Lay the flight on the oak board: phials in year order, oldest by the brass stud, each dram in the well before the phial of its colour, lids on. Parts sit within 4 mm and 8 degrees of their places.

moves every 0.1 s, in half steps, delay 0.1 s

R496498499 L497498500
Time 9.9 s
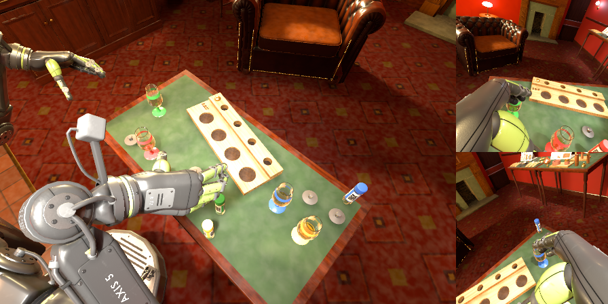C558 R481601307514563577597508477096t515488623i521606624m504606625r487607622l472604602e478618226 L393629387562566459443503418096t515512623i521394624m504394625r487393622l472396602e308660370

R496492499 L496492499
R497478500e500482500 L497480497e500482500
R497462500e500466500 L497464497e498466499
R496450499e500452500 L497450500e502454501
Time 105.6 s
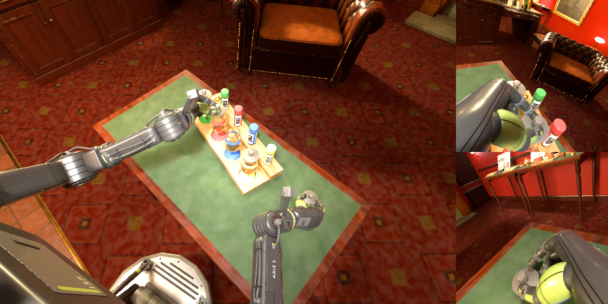C558 R568688323536558574591498458015t515526624i515568625m507543574r490540566l478539559e514660223 L489654389576557532540498408002t515466624i516442625m507455562r490457555l478458551e393652330

R503510513t501511498i502489498m500500497r500500497l501500497 L497514497
R501504507t500499500i500501500m500500501r500500501l501500500 L497508497
Ri499504501
Rl500500502 L497500500
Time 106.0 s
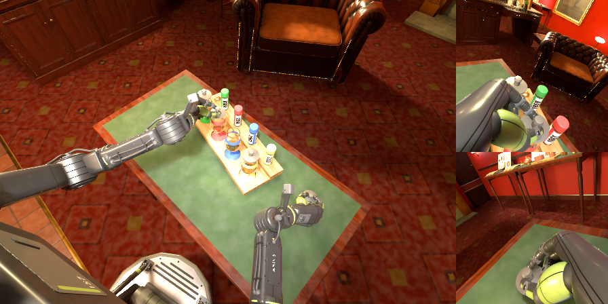C558 R569691326535558574591498458008t516531623i516564624m507543573r490540565l479539558e513660226 L489657389576557532540498408002t515466624i516442625m507455562r490457555l478458551e392653329

R499498498
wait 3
Rt500504500i500495500 Lt501491497i501508497
Lt499500500i500501500
Rt500504500 Lt500502500i500498500
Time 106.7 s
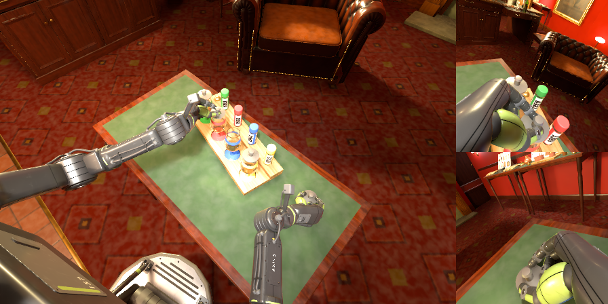C558 R569691326535558574591498458014t515526624i515567625m507543575r490540566l479539559e513660227 L489657389576557532540498408003t515466624i516442625m507455562r490457555l478458551e392653329

Rt500503500i501495500 Lt500504500i499496500
Rt500503500i501495500 Lt500508500i499491500m500500502r500501502l500501501
Rt500503500i501495500 Lt500508500i499491500m500503504r500504503l501503503
Rt499503500i500495500 Lt500505500i500495500m500500505r500501505l500501504
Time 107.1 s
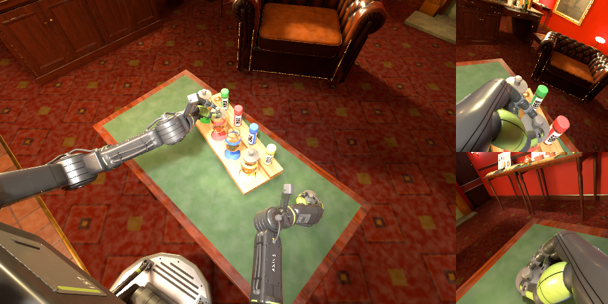C558 R569691326535558574591498458006t515531624i516561625m507543575r490540566l479539559e513660227 L489657389576557532540498408009t515470624i515437626m507455563r490457556l478458551e392653329

Rt500503500i499500500 Lt500501500i500498500m500502505r500501504l500501503
Rt500504499i500494498m499500499r500500499 Lm499500507r500500507l501501506
Rt501511497i502488496m500500497r500500497l500500497 Lr500501505
Rt502516494i503483493 Lm500499504r500500504
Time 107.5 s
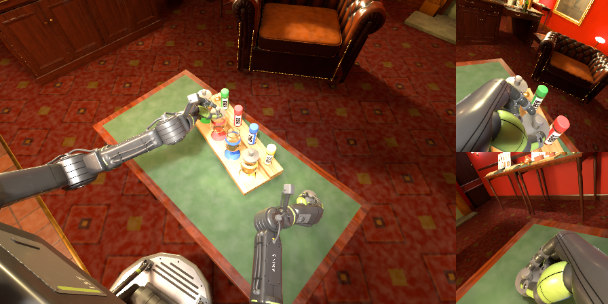C558 R569691326535558574591498458004t515532624i516559626m506543575r490540566l479539559e513660227 L489657389576557532540498408016t515475624i515431626m507457570r490459562l478461556e392653329

Rm500500497r500500497
R497494500t502517495i503483494m500500497r500500497l501501498 L495496497m500499502r500500501
R497486500i503484494m500500497l501501498 L490492495
R497474500m500500497r500500497l501501498 L483484493
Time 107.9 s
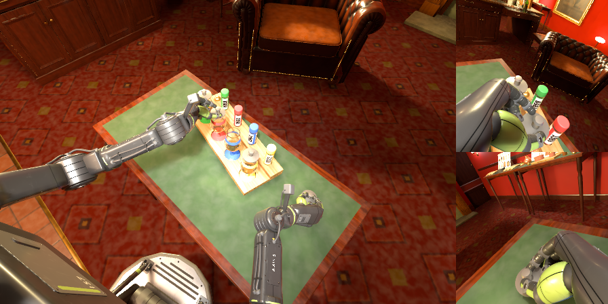C558 R569691326535558574591498458002t515533624i516557625m506544571r491540563l479540556e513660227 L488657388576557532540498408016t515475624i515431626m507456574r490460566l479461559e392653329

R499460498m500500497r500500497l500500498 L474474491
R499452498 L468468488
R497448500m500500497r499501497l500500498e517488498 L467466487
R497456500 L471472488
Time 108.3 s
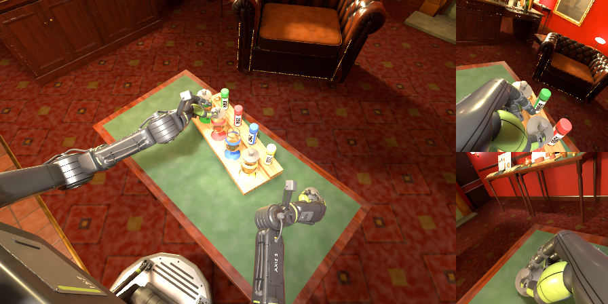C558 R569684326535558574591498458002t515533624i517557625m507544567r491540559l479540554e514659226 L484652387576557532540498408016t515475624i515431626m506456574r490460566l479461559e389653329

R498470501m500500497l500501498 L482482492
R500482500 L489490496e494494508
Rm500501498r500501499l500501499
hold
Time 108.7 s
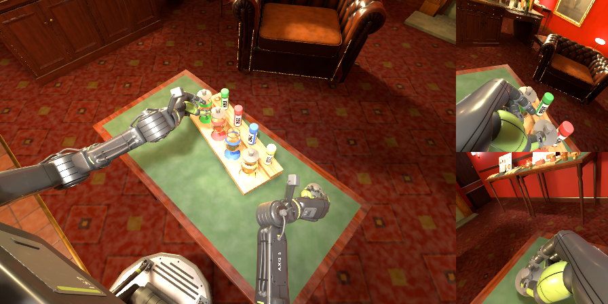C558 R569678326535558574591499458002t515533624i517557625m507544564r490541557l478541552e517657226 L480648385576557532540498408016t515475624i515431626m506456574r490460566l479461559e386653330

hold
Rr500502499
hold
hold
R497498497
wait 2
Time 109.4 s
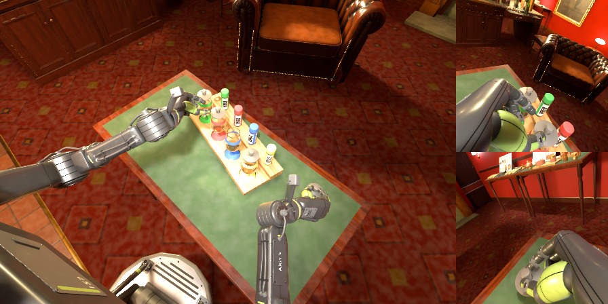C558 R569678326535558574591499458003t515533624i517557625m507545563r490543556l478542551e517657226 L480648385576557532540498408016t515475624i515431626m506456574r490460566l479461559e386653330

hold
R494488502 L493498498i500501500
R488478508500498500500 L489498499
R479460513 L482498500500498500500
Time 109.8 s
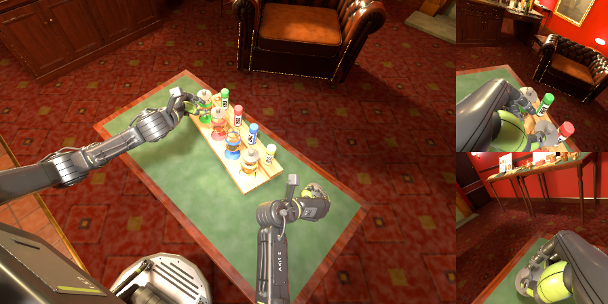C558 R568676326535558574591498458003t515533624i517557625m507545563r490543556l478542551e517657226 L479648385576557532540498408016t515475624i515431626m506456574r490460566l479461559e385653330

R470444518500496500500 L475498498500496500500
R460426524500494500500e508492527 L465500499500494500500
R453414528500494500500e509490537 L457500500500492500500
R448412532501494502500e505490549 L449500500502490499500
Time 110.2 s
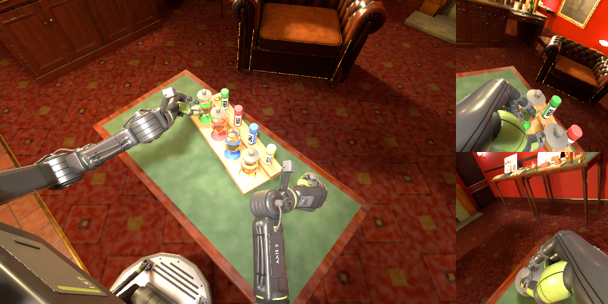C558 R562663331533558575592499461003t515533624i517557625m507545563r490543556l478542551e518657230 L473649385575557534543498410016t515475624i515432626m506456574r490460566l479461559e382654329

R444416536500494503500e500490558 L442500498502488499500
R438424541498494501500e494490566 L439500497500488500500
R432432544500494500500t503517494e487490570 L438500499501488502500
R423448549501494502500e477492571 L435502499503488500500
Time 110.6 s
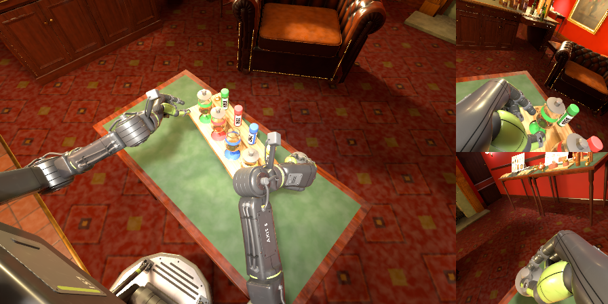C558 R549647339528558576594500465003t515533624i517557625m507545563r490543556l478542551e518655241 L461649385572557541550498414016t515475624i515432626m506456574r490460566l479461559e374656328

R416466553501494502500e469494570 L436502497502488499500
R413486555500494500500e462496566 L439500497500488500500
R411498557500494500500e455498561 L441500496500488500500
R414506554501494502500e451498554 L446500497502488499500
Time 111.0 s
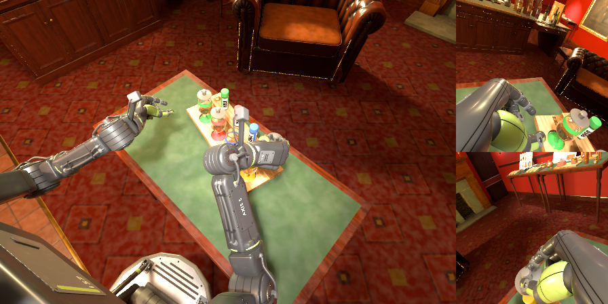C558 R530641351525558577595500469003t516533624i517557625m507545563r490543556l478542551e511653256 L448650385568556547558499418016t515475624i515432626m506456574r490460566l479461559e365657325

R414512554501494502500e450498549 L452500497502490499500
R419516550501494502500e452496545 L459500499500492500500
R423522546501494502500e454498538 L466500498500494500500
R441524536501494502500 L473498497501496502500
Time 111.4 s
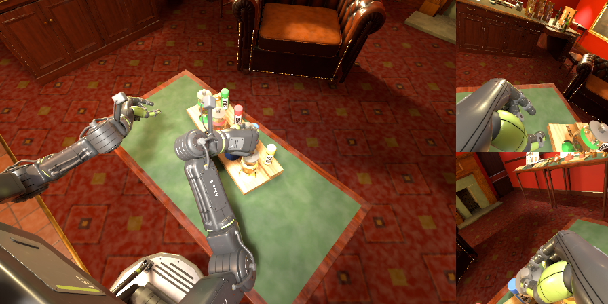C558 R512645363521558578596502473003t516533624i517557625m507545563r490543556l478542551e500653267 L437650385565556552563499423016t515475624i515432626m506456574r490460566l479461559e357657322

R460526524 L479498497501496502500
R478524511 L487498498
R490518504 L495498497
L497498497
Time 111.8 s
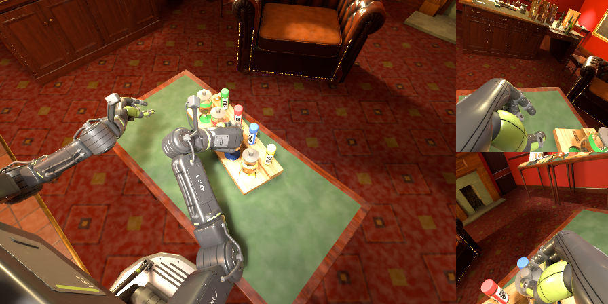C558 R504650368519558579597502475003t516533624i517557625m507545563r490543556l478542551e493653271 L433650385563556554565500424016t515475624i515432626m506456574r490460566l479461559e354657321

hold
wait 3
R502498496
R505498496 L505498496
hold
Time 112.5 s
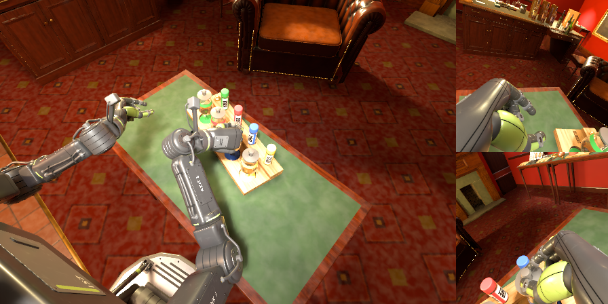C558 R504651368519558579597502475003t516533624i517557625m507545563r490543556l478542551e493654270 L433650385563556554565500424016t515475624i515432626m506456574r490460566l479461559e353657321

L503496495
hold
hold
R500502497
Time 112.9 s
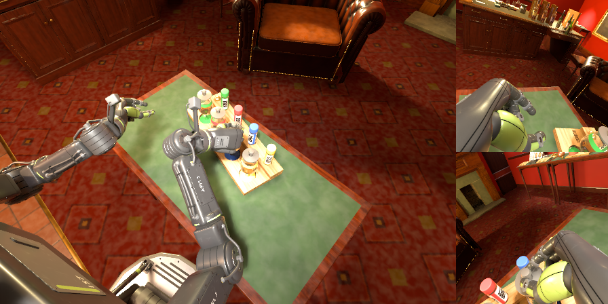C558 R504651368519558579597502475003t516533624i517557625m507545563r490543556l478542551e493654270 L433650384563556554565500424016t515475624i515432626m506456574r490460566l479461559e354657321

R502504496498500501500
R502506496
R500506497
R500512497
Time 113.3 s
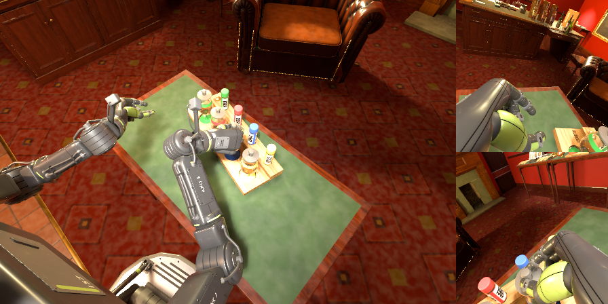C558 R504653368519559578597502475003t516533624i517557625m507545563r490543556l478542551e493654270 L433650384563556554565500424016t515475624i515432626m506456574r490460566l479461559e354657321

R500516497
R500514497
R500508497
R500504497
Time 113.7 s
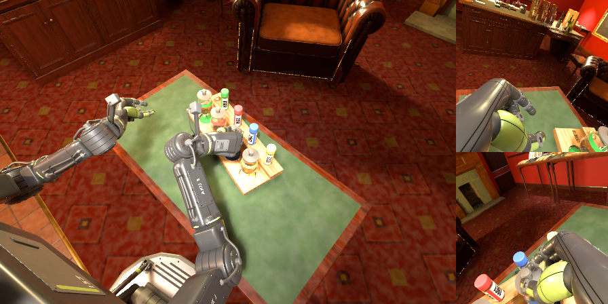C558 R504656368519559578597502475003t516533624i517557625m507545563r490543556l478542551e493655269 L433650384563556554565500424016t515475624i515432626m506456574r490460566l479461559e354657321

hold
hold
Rt502513496i501488496
Rt501504499i500496499
Rt500499500i500501500
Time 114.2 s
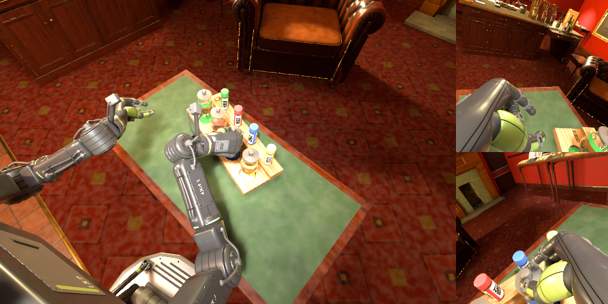C558 R504656368519559579597502475003t516533624i517557626m507545563r490543556l478542551e492655269 L433650384563556554565500424016t515475624i515432626m506456574r490460566l479461559e354657321

Rt500497500i500503500
Rt500495500i500505500
Rt500491500i499511500m500498503r500498504l501498502
Rt500494500i499508500m500499507r500499504l500499503
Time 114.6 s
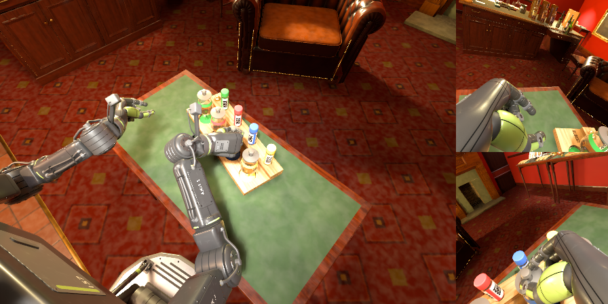C558 R504657368519559578597502475008t516530624i516561626m507545563r490543556l478542551e493655269 L433650384563556554565500424016t515475624i515432626m506456574r490460566l479461559e354657321

Rt499498500m500500506r500498507l501498506
Rm500500506r500500504 L500498497
Rm500500502r500500503l500500503
R502496496m500500502r500500502l500500502
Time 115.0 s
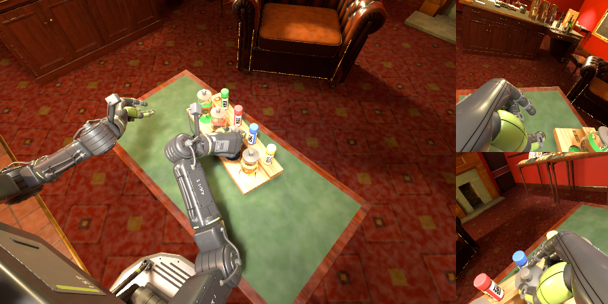C558 R504657368519559578597502475016t515525624i515569626m507544570r490541562l479540557e492655269 L433650384563556554565500424016t515475624i515432626m506456574r490460566l479461559e354657321

R499492490m500500502r500500502l500500502
R498486483
R496472469m499500502r500499502e513500491
R500462455
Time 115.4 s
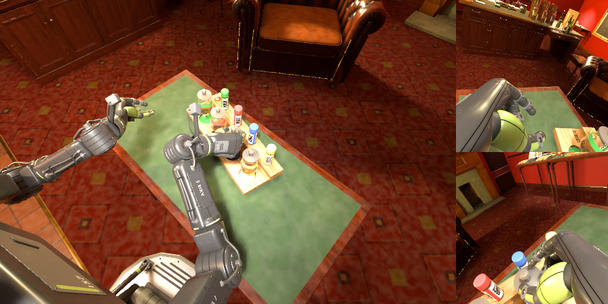C558 R504655366519559579597502475016t515525624i515569626m507543573r490541565l479540559e493656268 L433650384563556554565500424016t515475624i515432626m506456574r490460566l479461559e354657321

R514456440502498499500m500500501
R534456430
R552460425502498499500
R560466426500498497500e555502444
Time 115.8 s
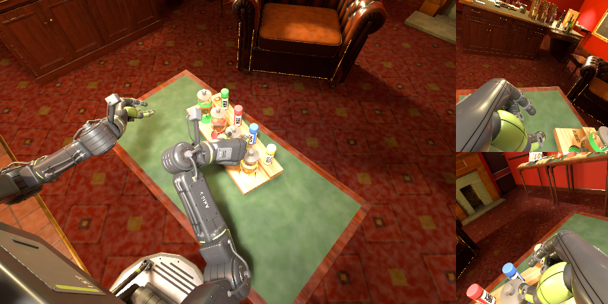C558 R507647355518559579597502476016t515525624i515569626m506543574r490540566l479540559e499657262 L433650384563556554565500424016t515475624i515432626m506456574r490460566l479461559e354657321

R564470428502500496500e558498441
R566470429502500496500e552496438
R561472433e547494438
R556474440502498499500e541492443
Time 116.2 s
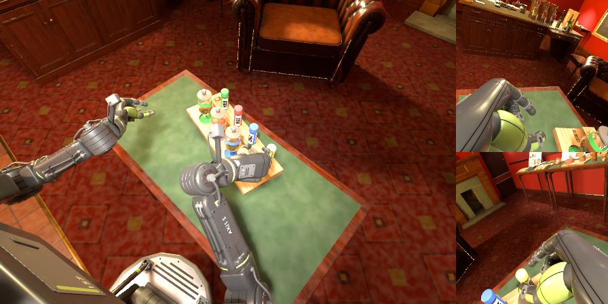C558 R520640339519557580597500477016t515525624i515569626m507543574r490540566l479540559e510657249 L433650384563556554565500424016t515475624i515432626m506456574r490460566l479461559e354657321

R546480452502498499500e532492451
R535484461e524492460
R523488475500500497500
R512492484
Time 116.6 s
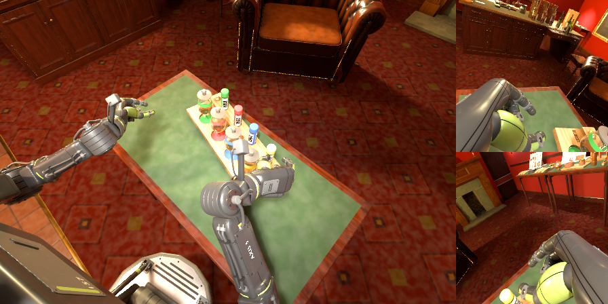C558 R531636328518557580598499479016t515525624i515569626m507543574r490540566l479540559e518655238 L434650384563556554565500424016t515475624i515432626m506456574r490460566l479461559e354657321

R506494492
hold
R499498498
hold
hold
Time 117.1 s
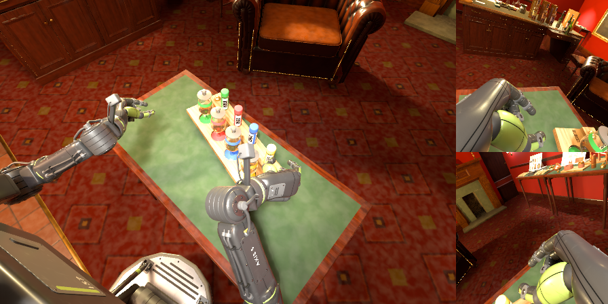C558 R533635326519556580598498479016t515525624i515569626m507543574r490540566l479540559e519655236 L434650384563556554565500424016t515475624i515432626m506456574r490460566l479461559e354657321

hold
hold
R497498500
hold
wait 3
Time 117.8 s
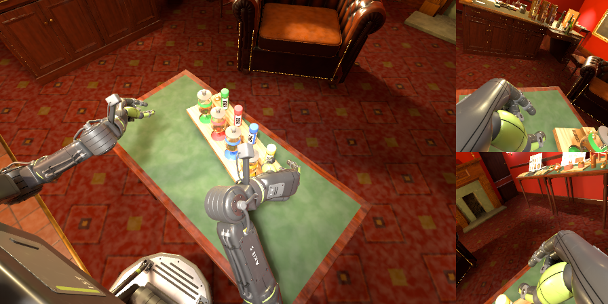C558 R532635327519557580598498479016t515525624i515569626m507543574r490540566l479540559e519655236 L434650384563556554565500424016t515475624i515432626m506456574r490460566l479461559e354657321

hold
hold
hold
hold
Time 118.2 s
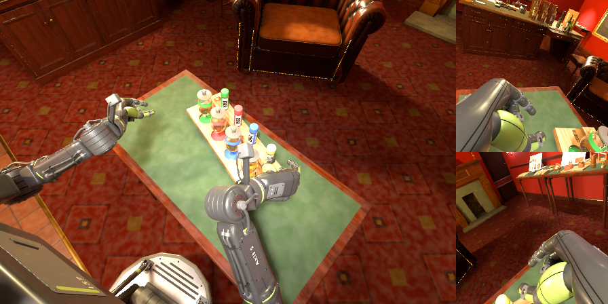C558 R532635327519556580598498479016t515525624i515569626m507543574r490540566l479540559e519655236 L434650384563556554565500424016t515475624i515432626m506456574r490460566l479461559e354657321

hold
hold
hold
hold
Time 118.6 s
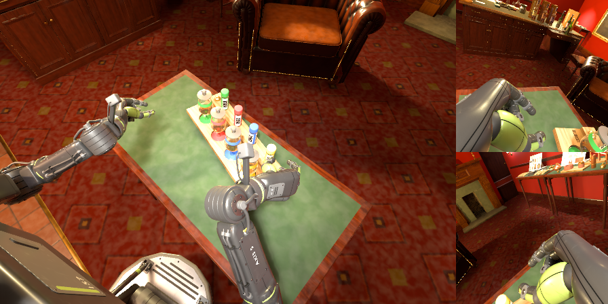C558 R532635327519556580598498479016t515525624i515569626m507543574r490540566l479540559e519655236 L434650384563556554565500424016t515475624i515432626m506456574r490460566l479461559e354657321

done
